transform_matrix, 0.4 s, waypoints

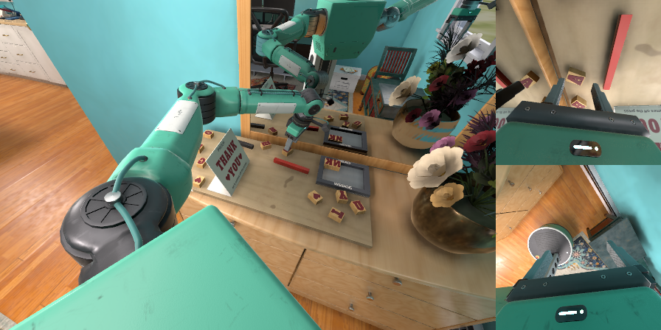R 374 -439 347, 0 0 -100, 1 -100 0, 110. L 684 471 85, 0 20 -98, -98 -20 -4, 54. Base. Head 50 44. Camera 119 76 615, 45 55 -70, 77 -64 0
right matrix: 1.000 0.006 -0.003 0.374 0.006 -1.000 0.003 -0.439 -0.003 -0.003 -1.000 0.347; gripper: 0.110
left matrix: 0.204 -0.979 0.005 0.684 -0.960 -0.199 0.198 0.471 -0.193 -0.045 -0.980 0.085; gripper: 0.054
base: 0.000 0.000 0.000
head: 0.877 0.763

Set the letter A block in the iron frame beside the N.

right matrix: 1.000 0.004 -0.001 0.374 0.004 -1.000 0.003 -0.439 -0.001 -0.003 -1.000 0.347
left matrix: 0.018 -0.999 0.047 0.690 -0.978 -0.007 0.209 0.484 -0.209 -0.050 -0.977 0.078
